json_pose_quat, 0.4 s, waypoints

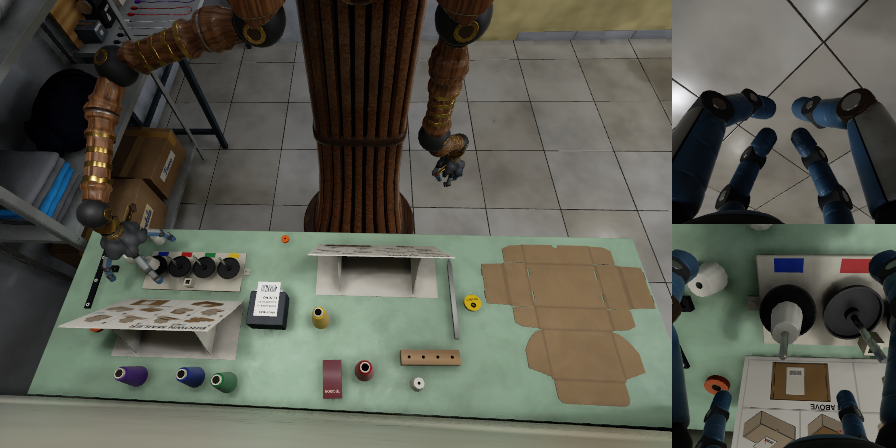R 490 -721 885, 4 -5 -100, 70 71 -1, 195, tips 0 -110 179, 109 0 179, 0 109 179, -109 0 178. L -178 441 426, 0 0 -100, 0 -100 0, 30, tips 0 24 178, 25 0 179, 0 -25 179, -25 0 179. Base. Camera 908 17 1975, -46 -7 -89, -6 100 -5
{"right": {"position": [0.490, -0.721, 0.885], "rotation": [0.030, 0.378, 0.925, -0.017], "gripper": 0.195, "thumb": [0.000, -0.110, 0.179], "index": [0.109, 0.000, 0.179], "middle": [0.000, 0.109, 0.179], "ring": [-0.109, 0.000, 0.178]}, "left": {"position": [-0.178, 0.441, 0.426], "rotation": [0.000, 1.000, 0.000, -0.001], "gripper": 0.030, "thumb": [0.000, 0.024, 0.178], "index": [0.025, 0.000, 0.179], "middle": [0.000, -0.025, 0.179], "ring": [-0.025, 0.000, 0.179]}, "base": [0.000, 0.000, 0.000]}

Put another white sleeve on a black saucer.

{"right": {"position": [0.481, -0.750, 0.928], "rotation": [0.024, 0.362, 0.932, -0.012], "gripper": 0.165, "thumb": [0.000, -0.093, 0.179], "index": [0.090, 0.000, 0.179], "middle": [0.000, 0.089, 0.179], "ring": [-0.088, 0.000, 0.179]}, "left": {"thumb": [0.000, 0.025, 0.178]}}
